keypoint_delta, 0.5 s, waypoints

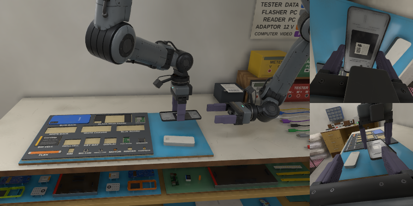R 226 401 818, -100 0 -10, -10 0 100, 87. L 97 422 859, 1 100 0, 15 0 -99, 73. Base. Camera 499, 1 40 91, 100 -1 0

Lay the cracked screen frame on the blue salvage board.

R500500500500500499500500499 L481548546503500506497500494
